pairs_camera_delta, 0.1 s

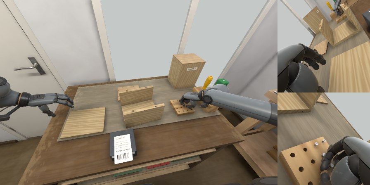R 314 92 688, 0 74 68, -60 -54 59, 0, tips 17 36 106, 25 54 108, 6 44 72, -13 40 64. L -413 93 550, 22 62 76, -84 52 -18, 85, tips 17 4 123, 28 -97 125, 6 -98 125, -17 -97 122. Base. Head -8 43. Camera 575, 0 -73 -68

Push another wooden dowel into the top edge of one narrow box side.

R: position x=+0 y=-1 z=-1 grip=+1 thumb thumb_x=+2 thumb_y=+9 thumb_z=-3 index index_x=-1 index_y=-10 index_z=-5 middle middle_x=+0 middle_y=+0 middle_z=-2 ring ring_x=+0 ring_y=+0 ring_z=-3 | L: position x=+0 y=+0 z=+0 grip=-1 thumb thumb_x=+0 thumb_y=-1 thumb_z=+0 index index_x=+0 index_y=+0 index_z=+0 middle middle_x=+0 middle_y=+0 middle_z=+0 ring ring_x=+0 ring_y=+0 ring_z=+0 | base forward=+0 left=+0 turn_left=+0.0
